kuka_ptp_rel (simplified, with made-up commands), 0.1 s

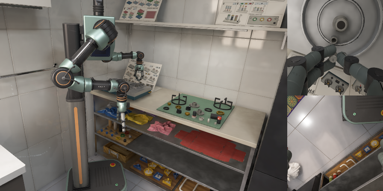R joints -52 19 135 12 -81 -77, 153 -276 868, 0 0 -100, 0 100 0, 126, tips 0 -75 146, 12 74 147, -12 74 147. L joints 8 42 85 42 -93 -34, 448 493 919, 1 0 -100, -86 50 0, 0, tips 0 10 146, 12 -6 148, -12 -6 147. Torso joints 837. Base. Camera -31 -1342 1446, 26 90 -34, 96 -26 5

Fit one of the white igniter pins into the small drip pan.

R: PTP_REL {A1 0.01, A2 0.06, A3 -0.02, A4 0.05, A5 0.01, A6 0.04}
L: PTP_REL {A1 0.12, A2 -0.30, A3 -0.11, A4 -0.32, A5 -0.03, A6 -0.05}
